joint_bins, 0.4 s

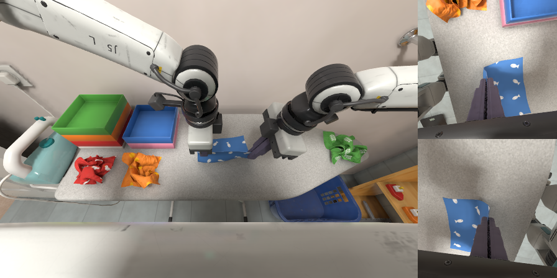R joints 109 52 -112 131 -87 63 -15, 356 -137 955, 7 23 -97, -100 0 -8, 2. L joints 121 12 -116 114 -71 62 2, 356 16 972, 7 -1 -100, 100 0 7, 2. Torso joints 386. Base. Head 0 55. Camera 142 0 1345, 57 0 -82, 0 -100 0

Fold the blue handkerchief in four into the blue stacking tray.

121 105 131 75 172 143 89 1 105 134 132 82 153 149 76 10 129 128 128 128 128 128
